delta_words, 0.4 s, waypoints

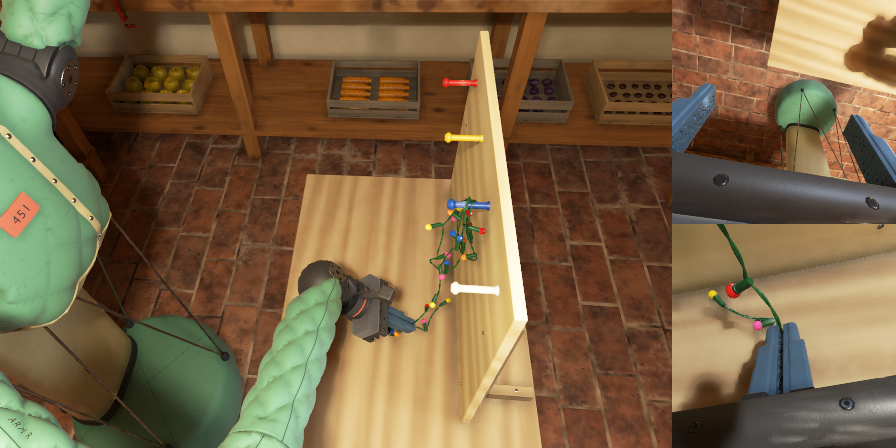R 87 907 419, 74 67 -7, -7 -2 -100, 2. L -8 400 821, 0 100 0, -10 0 -100, 110. Camera 1777, -5 80 59, 100 6 0

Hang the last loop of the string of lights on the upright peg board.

R left 2 up 17 away 14 tipnear 3 ccw 2 tipright 3 close 2 L right 0 tipaway 0
